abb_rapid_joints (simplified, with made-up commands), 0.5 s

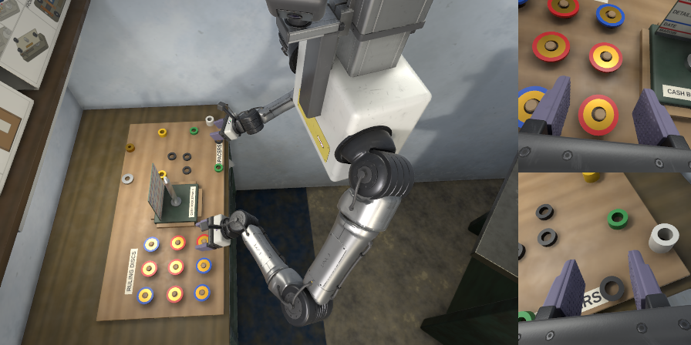R joints -35 18 -4 116 -41 -43 -111, 302 -367 932, 74 -41 -53, -49 -87 0, 49. L joints 34 28 -89 99 -26 -60 -90, 457 53 931, 82 -21 -53, -24 -97 0, 69. Torso joints 563. Base. Camera 391 515 2068, -15 -49 -86, -95 30 -1
T_ROB_R: MoveAbsJ [-34.6,18.4,-3.7,116.4,-40.5,-43.3,-111.2], v10, fine, tool0;
T_ROB_R: g_MoveTo 49.3;
T_ROB_L: MoveAbsJ [33.6,28.3,-88.5,98.7,-25.7,-59.5,-90.1], v10, fine, tool0;
T_ROB_L: g_MoveTo 69.0;
Set_torso [562.8];
Set_base [0.0,0.0,0.0];

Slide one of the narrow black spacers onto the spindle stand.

T_ROB_R: MoveAbsJ [-34.5,18.1,-3.7,115.5,-41.3,-42.6,-110.6], v10, fine, tool0;
T_ROB_L: MoveAbsJ [33.7,28.2,-88.5,98.6,-25.6,-59.5,-90.1], v10, fine, tool0;
